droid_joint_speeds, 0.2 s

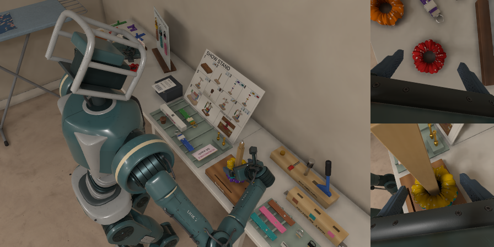R joints 16 49 -21 97 -86 68 -64, 455 -225 883, 19 73 -65, 97 -25 0, 106. L joints 54 69 -70 53 -119 49 55, 478 718 866, 28 46 -84, 86 -51 1, 110. Torso joints 429. Base. Camera -159 -713 1932, 40 56 -72, 81 -58 -1

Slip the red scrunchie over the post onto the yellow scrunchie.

[0.00, 0.00, 0.00, 0.00, 0.00, 0.00, 0.00, 0.00, 0.00, 0.00, 0.00, 0.00, 0.00, 0.00, 0.00, 0.00, 0.000, 0.000, 0.000, 0.00]
